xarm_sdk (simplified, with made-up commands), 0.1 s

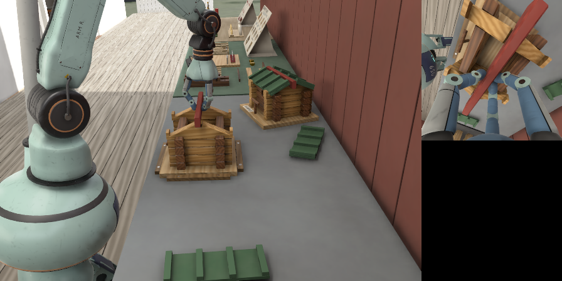R 377 103 181, -8 3 -100, 91 -42 -8, 12, tips 0 -20 147, 7 7 145, -8 8 144. Base. Camera -27 -947 604, 34 83 -43, 92 -40 -5
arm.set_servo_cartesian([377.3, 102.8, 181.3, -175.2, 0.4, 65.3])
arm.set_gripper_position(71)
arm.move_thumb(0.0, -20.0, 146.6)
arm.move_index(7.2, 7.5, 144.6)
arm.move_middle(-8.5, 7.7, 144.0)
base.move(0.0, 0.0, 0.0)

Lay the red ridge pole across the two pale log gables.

arm.set_servo_cartesian([379.0, 102.7, 169.4, -175.2, 0.5, 65.3])
arm.set_gripper_position(0)
arm.move_thumb(0.0, -11.5, 143.2)
arm.move_index(4.0, 1.8, 141.6)
arm.move_middle(-6.4, 3.4, 142.3)
base.move(0.1, 0.1, 0.0)
